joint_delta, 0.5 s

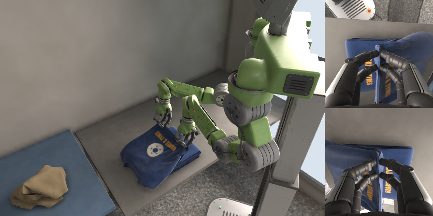R joints -6 -8 63 46 149 115 -89, 541 -114 147, 9 14 -99, -52 -84 -16, 2, tips 19 -10 146, 18 7 144, -18 8 144, -18 -10 145. L joints -42 -31 70 63 38 -131 -34, 366 -5 146, 8 14 -99, 52 84 16, 1, tips 18 10 145, 18 -7 145, -18 -8 144, -18 9 145. Torso joints 829. Base. Camera 63 884 1106, 34 -72 -60, -92 -38 -6

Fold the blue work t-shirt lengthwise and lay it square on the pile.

R536455487515494470474498t500517491i500478487m500476487r500526485 L444537445468478579520499t500483491i500524487m500523487r500476487 B500500500
